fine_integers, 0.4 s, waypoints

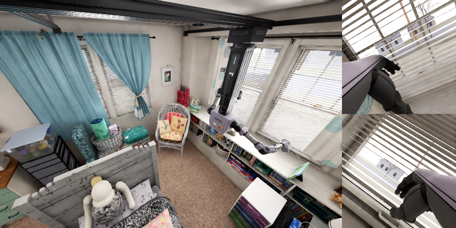R 587 -589 146, 66 17 -73, 72 12 68, 32, tips 15 24 124, 23 70 126, 5 70 125, -11 40 66, -27 38 59. L 516 356 826, 42 -15 -89, -90 -12 -41, 96, tips 15 12 123, 26 -105 124, 5 -106 125, -16 -106 122, -40 -102 103. Base. Camera -1274 -716 1318, 45 72 -54, 85 -53 0
58688,-58906,14633,16381,19909,8242,3163,1479,2351,12447,2257,7040,12554,500,6988,12502,-1131,4008,6572,-2710,3785,5926,51583,35581,82560,-21336,19513,-6271,9600,1501,1196,12309,2592,-10541,12444,500,-10618,12530,-1612,-10635,12168,-3972,-10202,10319,0,0,0

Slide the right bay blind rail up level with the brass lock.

60136,-61193,9709,16780,16824,8257,3058,1477,2401,12378,2265,6941,12553,500,6992,12498,-1143,4003,6561,-2713,3783,5934,51578,35582,82556,-21335,19513,-6268,9600,1500,1194,12310,2592,-10540,12445,500,-10616,12531,-1612,-10635,12168,-3972,-10201,10319,1,0,0
